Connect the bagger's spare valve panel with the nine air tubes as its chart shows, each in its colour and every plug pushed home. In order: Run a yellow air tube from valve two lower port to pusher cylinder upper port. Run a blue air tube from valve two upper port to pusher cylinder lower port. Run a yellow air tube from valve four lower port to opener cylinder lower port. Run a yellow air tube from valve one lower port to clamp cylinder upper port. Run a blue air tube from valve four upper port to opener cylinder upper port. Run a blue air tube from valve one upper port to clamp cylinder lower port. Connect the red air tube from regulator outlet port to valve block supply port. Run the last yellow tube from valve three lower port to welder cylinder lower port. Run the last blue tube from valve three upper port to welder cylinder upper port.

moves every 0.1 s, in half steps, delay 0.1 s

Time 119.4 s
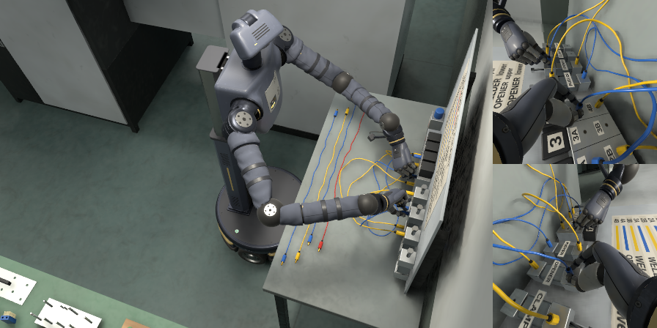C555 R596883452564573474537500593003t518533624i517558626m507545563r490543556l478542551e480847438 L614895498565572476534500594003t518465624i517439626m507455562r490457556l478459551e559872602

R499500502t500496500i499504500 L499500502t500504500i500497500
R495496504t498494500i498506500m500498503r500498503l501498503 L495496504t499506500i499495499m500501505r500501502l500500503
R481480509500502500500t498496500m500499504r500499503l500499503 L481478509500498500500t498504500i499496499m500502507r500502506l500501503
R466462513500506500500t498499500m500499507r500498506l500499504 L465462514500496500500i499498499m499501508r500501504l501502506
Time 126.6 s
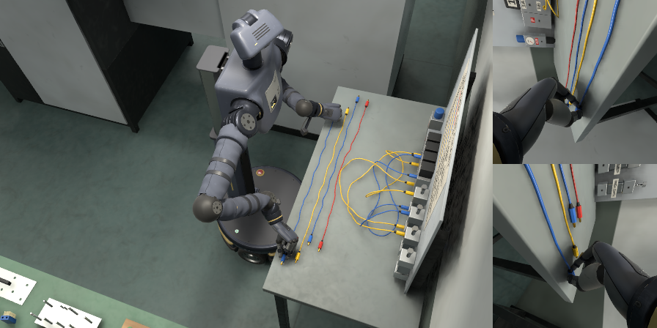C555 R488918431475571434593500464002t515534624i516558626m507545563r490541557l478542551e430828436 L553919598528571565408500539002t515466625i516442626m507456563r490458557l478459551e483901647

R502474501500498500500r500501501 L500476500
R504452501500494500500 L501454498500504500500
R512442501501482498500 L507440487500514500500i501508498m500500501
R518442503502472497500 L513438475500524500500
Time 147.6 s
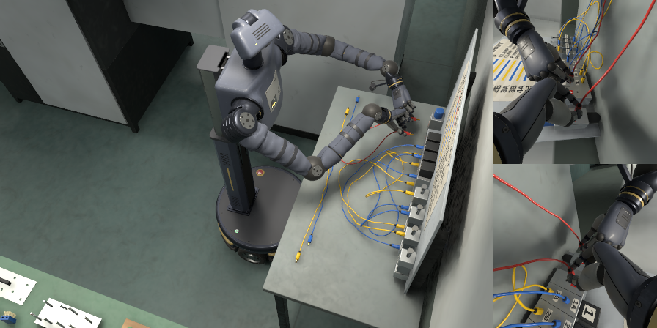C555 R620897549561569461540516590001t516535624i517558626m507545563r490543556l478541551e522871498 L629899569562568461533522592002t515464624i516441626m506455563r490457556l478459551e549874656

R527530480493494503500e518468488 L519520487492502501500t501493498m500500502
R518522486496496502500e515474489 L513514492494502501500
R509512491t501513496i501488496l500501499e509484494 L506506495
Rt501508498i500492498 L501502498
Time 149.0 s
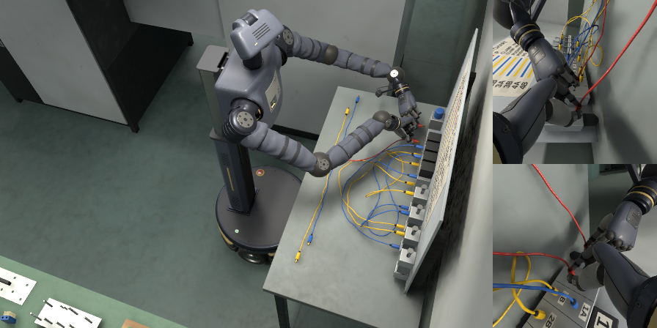C555 R625903545561569460536521591002t516535624i516559626m507545565r490542558l478541552e525866496 L633903566560567456535527590002t515464624i515440626m507455565r490457557l478459552e550877651

R504498498 L503498500500502503500
R508496496 L508496499501504506500
R510496497500500503500 L511496498503506507500
R511498495e510482500 L511496498503504507500
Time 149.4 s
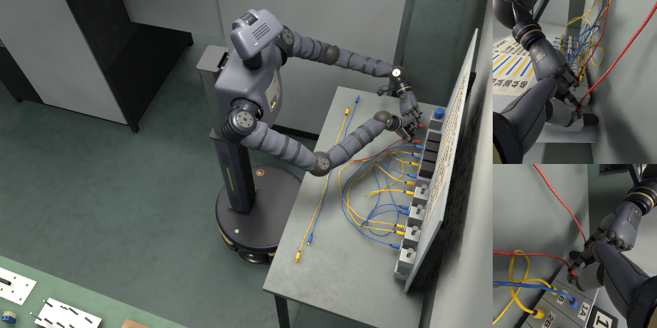C555 R626903545560569460536521591002t516535624i516559626m507545565r490542558l478541552e526865497 L634903565557569455536528589002t515464624i515440626m507455565r490457557l478459552e552875649

R510498497e511480495 L511498498502502504500
R509500494e508484496 L510500497
R508500496e507486497 L508500496
R508500496e507484497 L510500497
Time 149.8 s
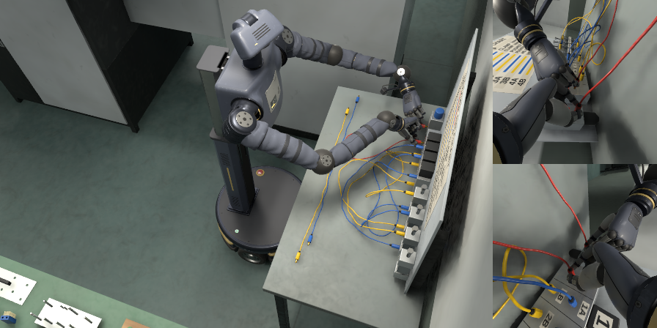C555 R628903544560570460536521591002t516535624i516559626m507545565r490542558l478541552e528861496 L637903565555571455537528589002t515464624i515440626m507455565r490457557l478459552e554874647

R510500493e507484497 L511500498
R510500493t499508497i501491497e504488498 L510502497t500492498i502509497
R507502493t499509497i502490497e501494498 Lt499491497i502511496m500500499
Rt499511496i502489496m500500499r499501499l500501499 Lt499489497i502512496r499500499l500500499
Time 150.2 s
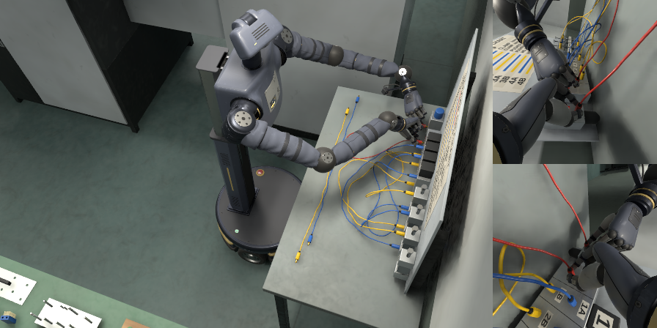C555 R630903543560569461536521591002t516535624i516558626m507545565r490542558l478541552e529858496 L638903565555571455537528589002t516465624i516441626m507455565r490457557l478459552e555874645

Rt500513496i502488496 L506500499t499487496i501513496m500500498
Rt500514496i502486495m500500498 Lt500486495i502514495
Rt500518494i503482493 Lt501482493i503518493
Rt502526489i505474488 L505500496t502474489i505526488
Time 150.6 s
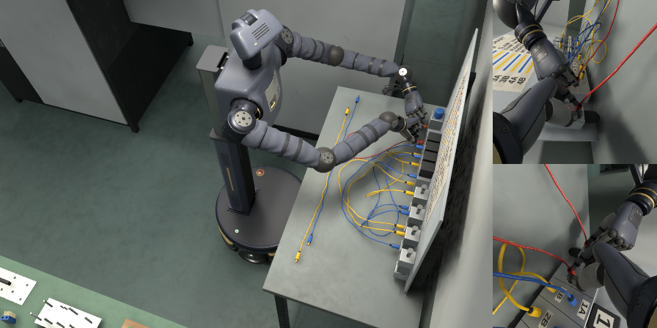C555 R630903543560570461536521591001t516535624i516558626m507545563r489543557l478542552e529858496 L638903565555571455537528589001t516464624i516441626m507455563r489457556l478458551e555874645

Rt502528488i505472487 L508500496t502473488i505527487
R506500495r500500499 L511502495t502473488i505528487
R509502494e506488499 L515502496
R511502491e507482497 L519502494
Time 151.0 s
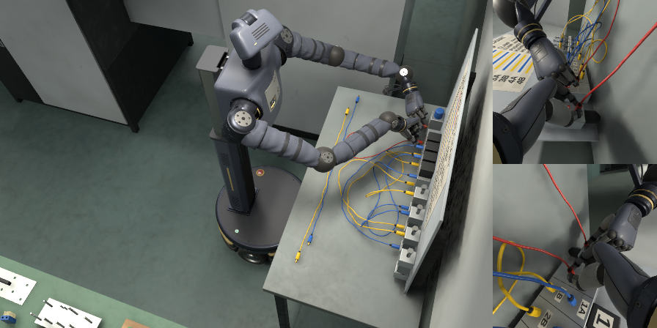C555 R630903543560569461536521591000t516536624i516558626m507545563r490543556l478542551e530857496 L639903564555571455537528589000t516463624i516441626m507455563r489457556l478458551e556874644

R516504487e506484499 L523502492
R522504483500500500500e506484502
R524504480e508486503 L515504496
Re505490503
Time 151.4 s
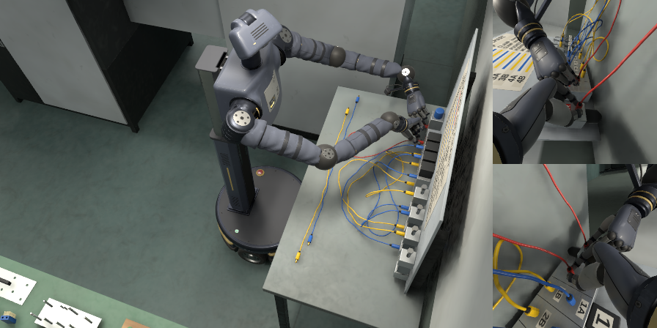C555 R632903542560570461535520591000t517536624i516558626m507545563r490543556l478542551e531854496 L640903564555571455537528589000t517463624i516441626m507455563r489457556l478458551e557873642

hold
hold
Rt499526488i506472486l500500499
Rt499520492i504478491 L512504497t500480492i503522491
R507504490t499507498i501492498l501500500 L507502497t500493498i501508498
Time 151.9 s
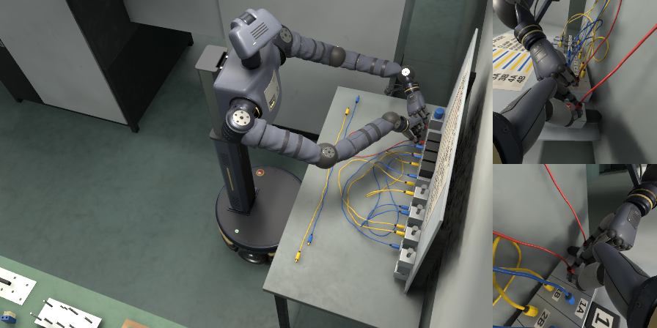C555 R632902542560570461535520591000t518536624i516558626m507545563r490543556l478542551e531853496 L640902564555571455537528589000t517463624i517441626m507455563r489457556l478458551e557873642

R501502496t500499500i500501500l500500501e501492491 L500502500t500501500i499499500
R501502498t500498500i500502500e503486492 L499502502t499502500i498498500
R500502500t500497500i500503500e502492497 Lt500503500i499497500
R497500500t500496500i500503500e502494497 L497500500t500504500i500497500
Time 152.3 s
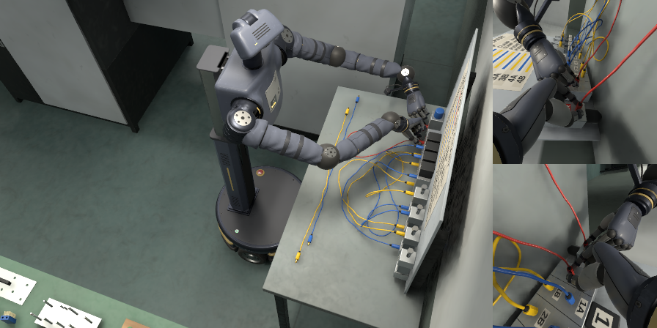C555 R632902542560569461536521591004t517534624i516561626m507545563r490543556l477542551e532852495 L640903564555571455537527589004t517466624i516438626m507455563r489457556l478458551e556873643

R495494504t499493500i499505499m500499505r500499504l501498502 L495496504t499506500i499495499m500501505r500501502l501502502
R484478513506502499500t498495500m500499504l501499503 L487484511504498498500i499497499m500501504r500502506l501503503
R466464520511506495500i499502499m499499508r500498507l501498505 L480472518510496497500t498503500m500501508r501502506l501502505
R446448518513510492500l501500503 L468462524513492495500m500500504r500500502
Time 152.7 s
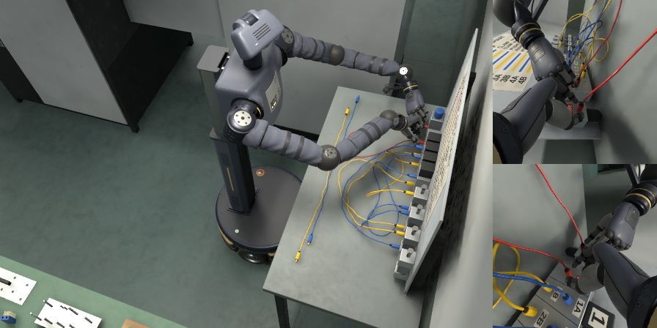C555 R628898545560570462538517591011t516528624i515566625m507543568r490541560l478540555e531851491 L638900566556572459536524590011t516471624i515434625m507456568r490459561l479461554e555872649

R429442511515514493500t499500500m499501504r500501503l500500503 L458456524516490494500m500499504r500500502l501500503
R420448485511520495500i500499500m500500502r500500502l500500502 L447460529515484496500m500500502r500500502
R415460457505524496500m500500502r500500502 L441466531514478498500m500500502l500500502
R414470441501526498500m500500502e454524440 L439476527511476498500m499500502r500500502
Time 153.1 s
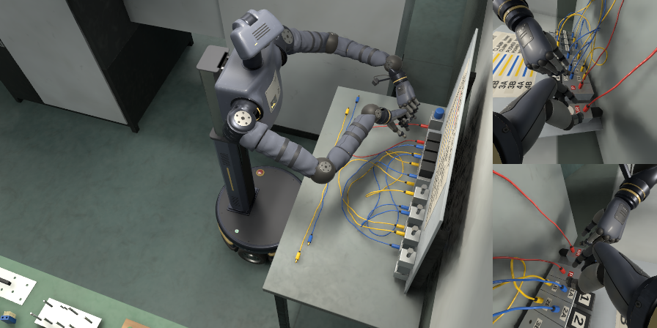C555 R611887542558570460551507586011t515528624i515566625m506543572r490541564l478540558e524854477 L627891573563573475524512596011t515472624i515434625m507456572r490459564l479461558e550866664

R416476435500526500500m500500502l501500501 L439486523506474499500m499500502r500500502l500500502
R418478432500526500500r500499501 L440494521503472500500
R420478433500526500500 L442496523502470501500
R419480435500526500500l500499501 L445498522502470501500m500500501r500500501
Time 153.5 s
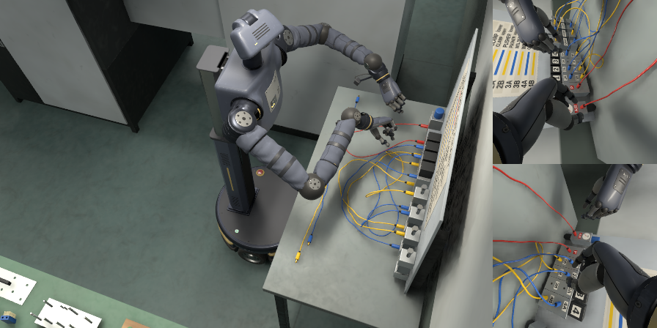C555 R593882527551570450566506575011t515528624i515565625m506543574r490540566l479540559e513858465 L614889579567574491504508600011t515472624i515434625m506457574r490459565l479461559e542864673

R417480434498526499500 L448500522503470500500
R418482432497526500500 L449500520504472501500
R418484432499528502500e455492456 L449500520503472502500
R418490429500528500500 L452500520503470500500
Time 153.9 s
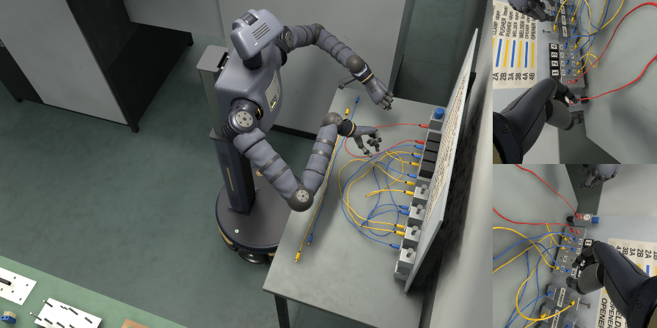C555 R574877512541570441579505561011t515528624i515565625m506543574r490540566l478539560e503857454 L602889584567574507482506598011t515472624i515434625m506457574r490459566l479461560e536868676

R419498428500528500500 L454502519503470500500
R421506429499530502500 L454502519503470500500
R422512427499530502500 L456504517504470501500
R429522424500530500500 L457504516504470501500
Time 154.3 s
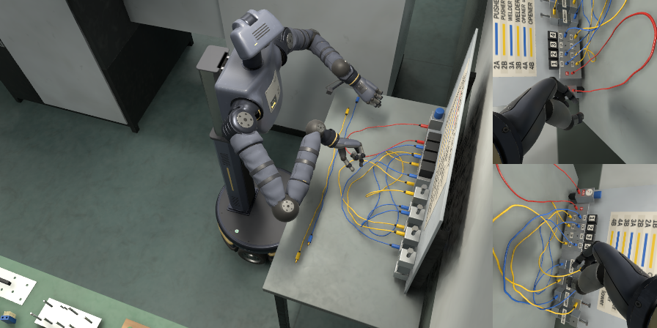C555 R556878496528570434590504542011t515528624i515565625m506543574r490540566l478539560e488857446 L592889589564573523460505592011t515472624i515434625m506457574r490459566l479461560e530875673

R436530420500532500500e421490466 L460506515504472501500
R443536415500532500500 L466510513504472501500
R448540414498530499500 L473516510504470501500
R447540416498530499500 L474518506504470501500
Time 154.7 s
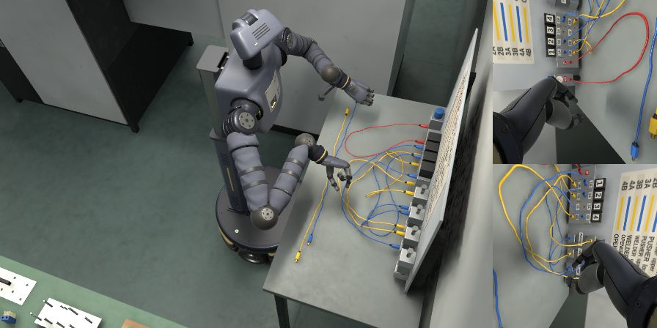C555 R543885477513570430598502520011t515528624i515565625m506543574r490540566l478539560e469855439 L584891593557573538441503581011t515472624i515434625m506457574r490459566l479461560e527883667

R443538418500528500500 L472518505504472501500
R438534419500528500500 L470518508503472500500
R433530422501528498500 L465518512503470500500
R427528426501526498500 L461518517504470501500
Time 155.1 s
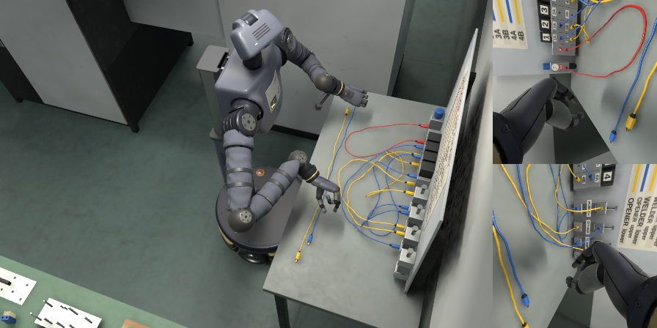C555 R529893459498570429600501499011t515528624i515565625m506543574r490540566l478539560e451847435 L576895595547572551425502566011t515472624i515434625m506457574r490459566l479461560e523891658

R424526431500524500500 L462518519503472502500
R419526438500526500500 L464522519502476501500e467522481
R419528445500526500500 L470526518503478500500e452526481
R433532452500524500500 L481532513503480500500e446526476
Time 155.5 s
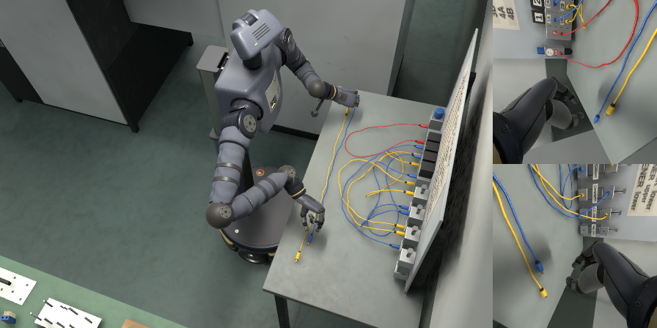C555 R511899444485570431598501479011t515528624i515565625m506543574r490540566l478539560e436834434 L568900599535571560413501550011t515472624i515434625m506457574r490459566l479461560e515896654

R450538457501520498500 L490538507503482500500e447524474
R467540460501516498500 L496538502502484501500e450520474
R481538464500514500500 L500536500502488501500e453516476
R488532472500510500500 L502530501501492498500e462512480
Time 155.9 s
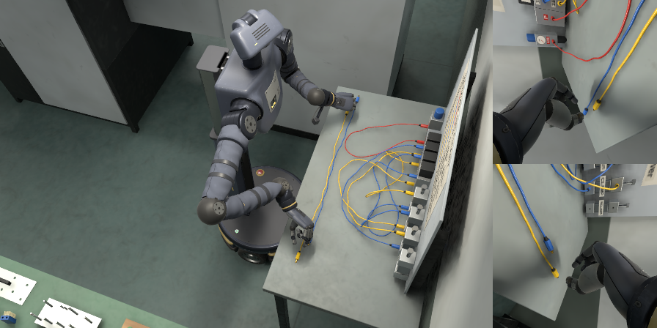C555 R502908435476571434594500467011t515528624i515565625m506543574r490540566l478539560e434832435 L566908600527571565408499539011t515472624i515434625m506457574r490459566l479461560e504901648

R492524480500506500500 L500522503501494498500e472508487
R497510490 Le486504492
R500502497 L500502500
hold
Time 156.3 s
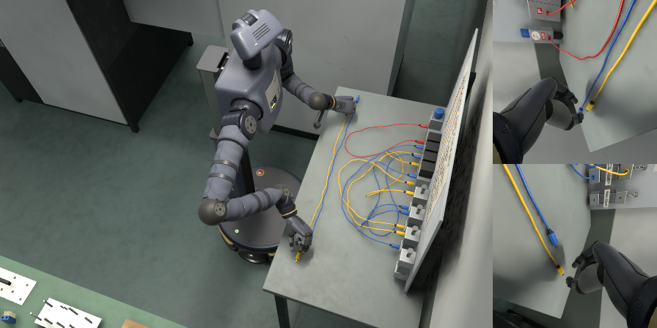C555 R501911432475571434593500464011t515528624i515565625m506543574r490540566l478539560e434832435 L566911601526570566407500537011t515472624i515434625m506457574r490459566l479461560e500902646

hold
R502516501 L503518500
R502532501 L503532500
R500534500 L502534501
R499528502 L502528501500502500500
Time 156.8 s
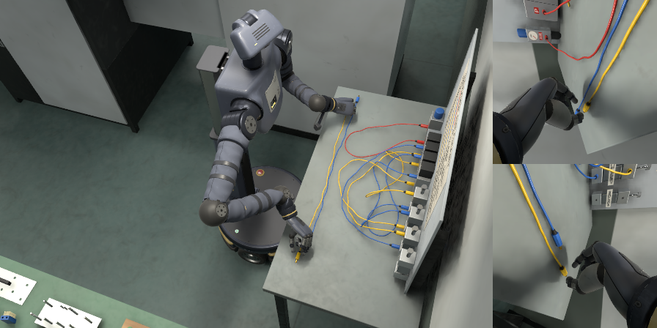C555 R501915432475571434593500464011t515528624i515565625m506543574r490540566l478539560e435836435 L567915601526570566407500537011t515472624i515434625m506457574r490459566l479461560e499902647

R500520503 L502522501
R502514501500498500500 L500514500
R500508500 L500506500
Li500501500
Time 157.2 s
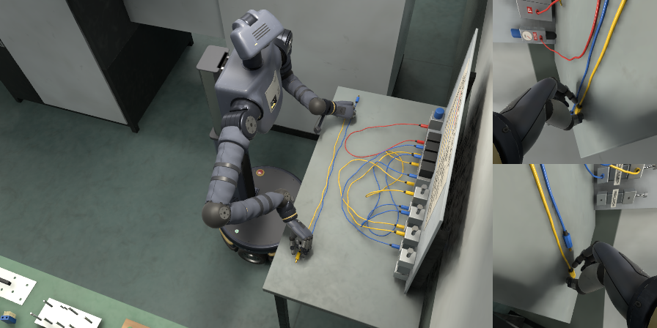C555 R502919433475571434594500465011t514528624i515565625m506543574r490540566l478539560e436838435 L567919601527570566407500537011t515472624i515434625m506457574r490459566l479461560e498901648

hold
Li500501500
Rt501503500i500497500 Lt500496500i500504500
Rt501504500i501496500 Li500505500
L500502500t501496500
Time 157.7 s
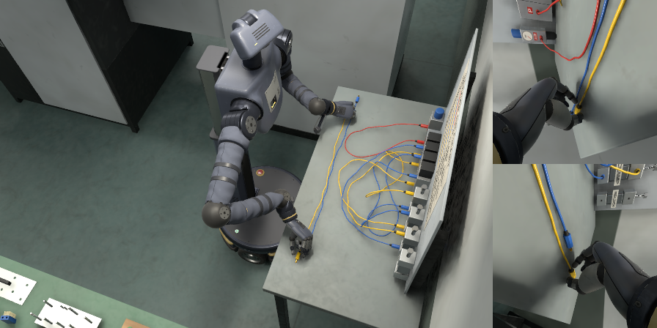C555 R502919433475571434594500465010t514529624i515565625m506543574r490540566l478539560e436838435 L567919601527570566407500538009t514470624i515435626m506457574r490459566l479461560e498901648

Rt501504500i501495500 Lt501496500i501506500
Rt501504500i501494500 Lt500496500i501507500
Ri501494500 Lt500496500i501507499
Rt500504500i501492499 Lt500496500i501509499
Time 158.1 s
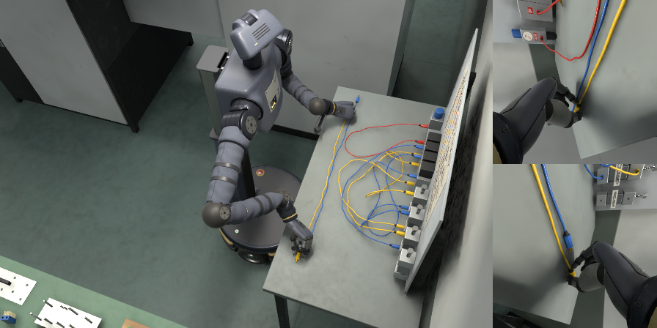C555 R502919433476571434594500465004t515534624i515563626m506543574r490540566l478539560e436838435 L567919601527570566407500538003t515466624i515438627m506457574r490459566l479461560e498901648

Rt500504500i501491499 Lt500498499i501507498
Rt500499500i501493499 Lt501492497i502512496m500500498r500500498l500499498
Rt501504498i502491497l501500499 Lt502487495i503517494m500500497r500500497l501500497
Rt501510496i502487495m500500497r500500497l501501498 Lt502485495l501500497
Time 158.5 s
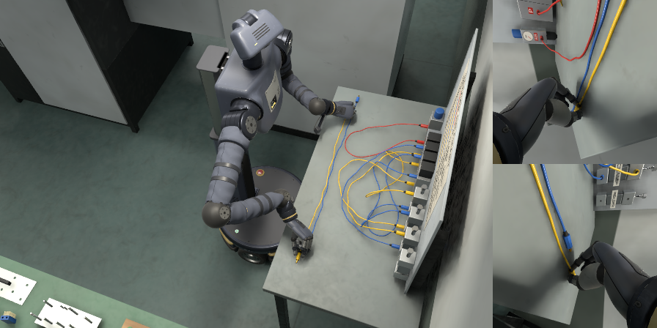C555 R502919433476571434594499465002t515534625i515560627m506543574r490540566l478539560e436838435 L567919601527570566407501538002t515465624i516441626m506456573r490459565l479461559e498901648

Rt502515495i503484494l501501497 Li503516494m500500497r500500497l501499497
Rm500500497r500500497 Lm500500497r500500497l501500497
Rm500500497r500500497l501500498 Lm500500497l500500498
Rm500500497r500500497l500500498 Lm500500497r500500497l500500498
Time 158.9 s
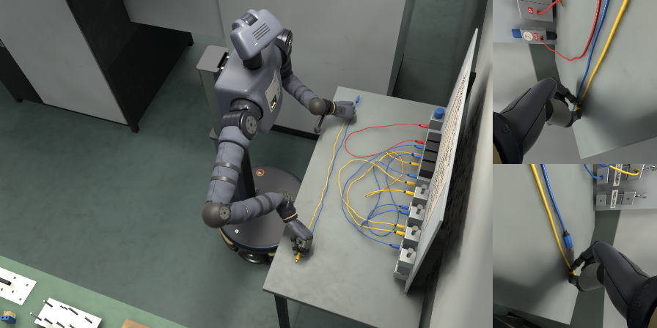C555 R502919433476571434594499465000t515536624i516559626m506543571r490540563l479540557e436838435 L567919601527570566407501538001t515464624i516441626m506456570r490459561l479461555e498901648

Rm500500497l500500498
Rm500500497r500500497l500500498 Lm500500497r500499497l500499498
R497502500 L498500499
R497500500m500500497r500501497l500501498 L498498499m500500497r500499498l500499498
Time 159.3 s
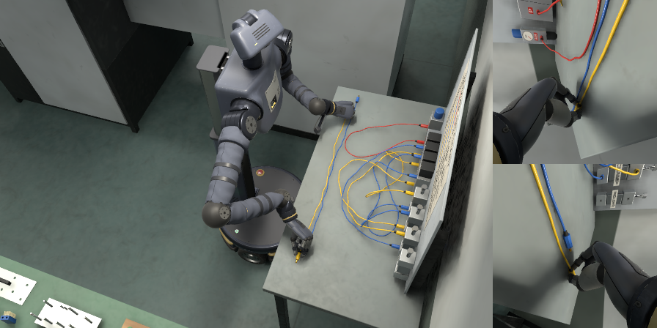C555 R502919433475571434594500465001t515536624i516559626m506544567r490540559l479540554e436838435 L567919601527570566407500538001t515465624i516441626m506456566r490459558l479460552e498901648

L500498500
Rm500500497l500501498 Lt501491497i501511496m500500497r499499499l500499499
R500500500 Lt501494499i500507498m500499498
Rm500501498r500501499l500501499 L500498500i501507498m500499500l500499501
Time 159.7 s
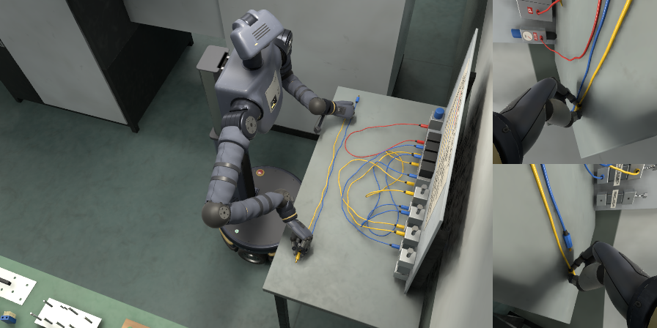C555 R501919433475571434594500465001t515536624i516559626m507544564r490540557l478541552e436838435 L567919601527570566407500538002t515465624i516442626m506456563r490458557l478459551e498902648

Rt501511496i502487495l500501499 Lt501493498m500500501r500500501l500500501
Rt501507498i501491497m500501499r500501499
Rt501505499i501493498m500500501r500502500l501500500
Rt501506498l501499501
